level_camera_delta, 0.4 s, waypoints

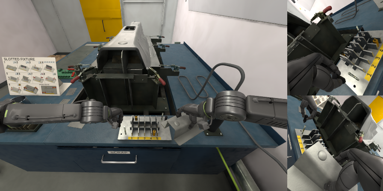R 179 394 288, 0 100 0, -50 0 87, 48, tips 13 9 104, 19 70 105, 5 70 105, -8 36 47, -18 35 42. L -125 453 326, 1 100 0, -35 1 -94, 8, tips 12 -28 104, 19 -47 105, 6 -50 105, -9 -36 47, -18 -35 43. Base. Head 0 40. Camera 1331, 0 65 76, 100 0 0

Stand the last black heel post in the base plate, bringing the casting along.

R500498500500500500485t505546482i499475495m500476492r500500500l500500500 L500559500501500500492t502483494i499507497m499510495r500501500l500500500 B500500500 E501500
